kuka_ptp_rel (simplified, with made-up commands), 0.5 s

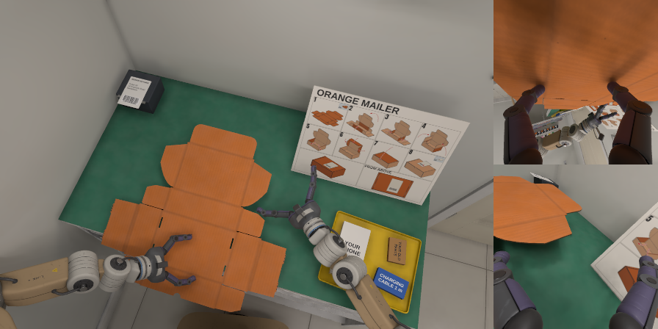R joints 35 28 -48 85 -7 -14 113, 601 -121 877, 81 53 -26, 59 -74 33, 126, tips 0 -101 126, 0 102 129. L joints 71 55 -104 120 -20 -17 -41, 374 136 820, 34 -63 -70, 94 21 27, 101, tips 0 59 146, 0 -58 147. Torso joints 466. Base. Camera 205 -45 1896, 41 4 -91, 10 -100 0

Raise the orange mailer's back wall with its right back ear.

R: PTP_REL {A1 2.50, A2 -11.29, A3 -3.19, A4 -13.49, A5 4.59, A6 2.96, A7 -5.28}
L: PTP_REL {A1 2.18, A2 -1.66, A3 0.47, A4 -2.00, A5 -4.63, A6 2.89, A7 5.15}
L: GRIP(101.9)
SET_torso({t1 0.8})
